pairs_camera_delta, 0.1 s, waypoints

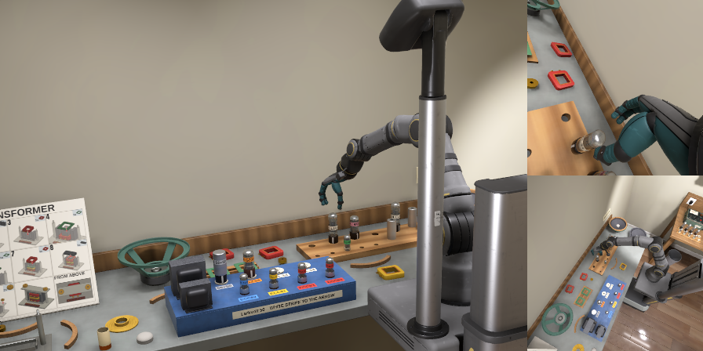R 214 89 1964, 5 96 28, -65 -18 74, 52, tips 13 7 104, 18 72 105, 3 71 105. Base. Camera 793, -5 -96 -28

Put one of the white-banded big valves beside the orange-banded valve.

position x=+1 y=+7 z=+2 rotation rx=+0.2 ry=-0.8 rz=-0.4 grip=+1 thumb thumb_x=+0 thumb_y=+0 thumb_z=+0 index index_x=+0 index_y=+0 index_z=+0 middle middle_x=+0 middle_y=+0 middle_z=+0 | base forward=+0 left=+0 turn_left=+0.0
